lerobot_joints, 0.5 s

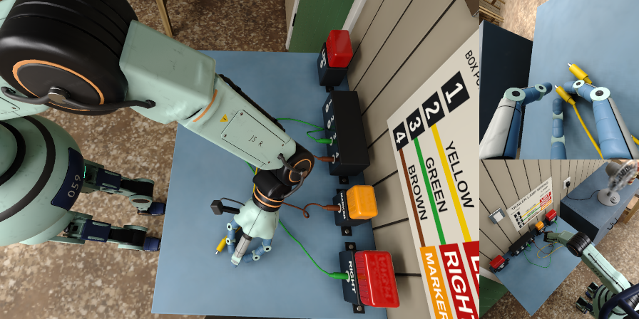R joints 0 57 78 -43 69 -36, 491 -164 17, -33 -63 -70, 33 62 -71, 24, tips 0 -22 147, 18 7 146, -18 7 145. Torso joints 285. Base. Camera 491 -191 628, -1 39 -92, 100 3 0
{"j1.pos": 0.5, "j2.pos": 56.7, "j3.pos": 78.0, "j4.pos": -42.9, "j5.pos": 69.1, "j6.pos": -35.7, "grip.pos": 17, "thumb_x.pos": 0.0, "thumb_y.pos": -21.5, "thumb_z.pos": 147.1, "index_x.pos": 17.8, "index_y.pos": 6.8, "index_z.pos": 145.7, "middle_x.pos": -17.6, "middle_y.pos": 7.2, "middle_z.pos": 145.5, "t1.pos": 285.5, "forward.pos": 0.0, "left.pos": 0.0, "turn_left.pos": 0.0}

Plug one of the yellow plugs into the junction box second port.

{"j1.pos": 0.6, "j2.pos": 57.1, "j3.pos": 77.7, "j4.pos": -42.9, "j5.pos": 69.1, "j6.pos": -35.9, "grip.pos": 8, "thumb_x.pos": 0.0, "thumb_y.pos": -12.6, "thumb_z.pos": 144.1, "index_x.pos": 10.6, "index_y.pos": 6.2, "index_z.pos": 143.5, "middle_x.pos": -10.5, "middle_y.pos": 6.4, "middle_z.pos": 143.6, "t1.pos": 285.2, "forward.pos": 0.0, "left.pos": 0.0, "turn_left.pos": 0.0}
